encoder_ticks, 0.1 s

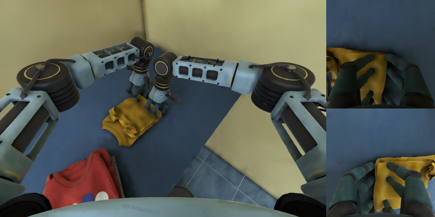R joints 82 12 -97 75 100 -76 -77, 455 28 21, -20 17 -96, -72 65 26, 24, tips 18 -20 131, 19 21 131, -19 20 131, -19 -20 131. L joints 82 10 -97 51 -91 94 0, 543 114 20, -19 17 -97, 72 -65 -26, 23, tips 18 19 131, 19 -20 131, -19 -21 131, -19 21 131. Torso joints 647. Base. Head 0 56. Camera 125 0 535, 56 0 -83, 0 -100 0
2981,2187,942,2906,3181,1187,1171,24,18,-20,131,19,21,131,-19,20,131,-19,-20,131,2984,2158,944,2631,1016,3112,2050,23,18,19,131,19,-20,131,-19,-21,131,-19,21,131,647,0,0,2048,2048,2686

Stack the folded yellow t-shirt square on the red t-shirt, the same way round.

2979,2186,941,2903,3180,1188,1170,15,18,-15,131,19,16,131,-19,15,131,-19,-15,131,2983,2159,943,2632,1015,3110,2050,14,18,14,131,19,-15,131,-19,-15,131,-19,15,131,647,0,0,2048,2048,2686
